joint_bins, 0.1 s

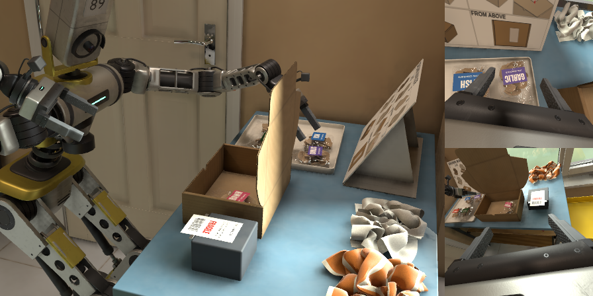R joints 103 114 -41 142 -59 70 24, 274 -291 276, 81 31 -50, 32 -95 -8, 110. L joints 73 43 -53 83 -121 71 20, 648 254 101, 67 -15 -73, -21 -98 1, 90. Torso joints 230. Base. Camera 930 -1189 717, -32 85 -42, 93 36 1

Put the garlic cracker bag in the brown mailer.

128 128 128 128 128 128 128 255 128 128 128 128 128 127 128 208 128 128 128 128
